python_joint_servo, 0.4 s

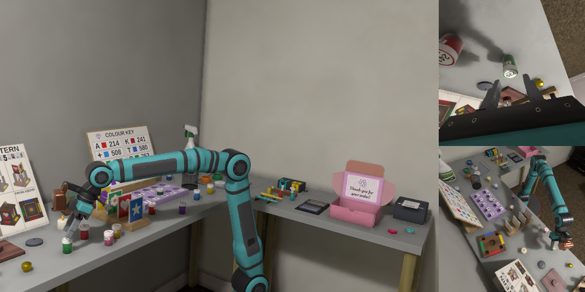R joints -78 9 86 0 57 0, 230 777 1017, 10 45 -89, -98 22 0, 46. Camera -1062 1256 1609, 73 -65 -19, -66 -75 7
arm.servo_j([-1.356, 0.158, 1.499, 0.002, 1.000, 0.004])
arm.gripper.move(0.046)

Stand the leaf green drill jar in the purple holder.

arm.servo_j([-1.356, 0.158, 1.537, 0.002, 0.962, 0.004])
